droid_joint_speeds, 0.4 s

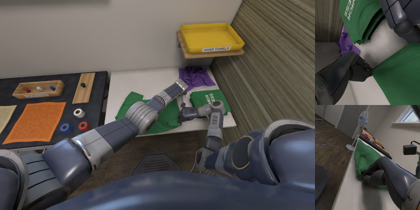R joints 33 9 -4 71 54 -104 -107, 367 -193 828, 0 37 -93, 17 91 37, 0, tips 16 41 125, 21 52 126, 4 48 125, -13 47 122, -27 49 109. L joints -44 63 -5 4 -11 -37 -34, 569 -193 844, 40 40 -83, -26 91 32, 0, tips 16 -39 125, 22 -52 126, 4 -50 126, -12 -47 121, -27 -49 109. Torso joints 691. Base. Head -6 60. Camera 100 -9 1536, 49 -5 -87, -11 -99 0

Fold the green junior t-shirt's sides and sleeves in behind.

[0.00, -0.02, -0.01, 0.06, -0.05, 0.02, 0.01, 1.00, -0.012, -0.071, 0.050, 0.005, 0.056, 0.028, -0.003, 0.043, 0.014, 0.000, 0.018, 0.000, -0.004, 0.018, 0.003, -0.01, 0.02, 0.00, -0.02, 0.00, 0.01, 0.01, 1.00, -0.012, 0.068, 0.049, 0.007, -0.060, 0.031, -0.003, -0.041, 0.016, -0.003, -0.030, 0.003, -0.005, -0.028, 0.003, 0.000, 0.000, 0.000, 0.000, 0.00, 0.00]
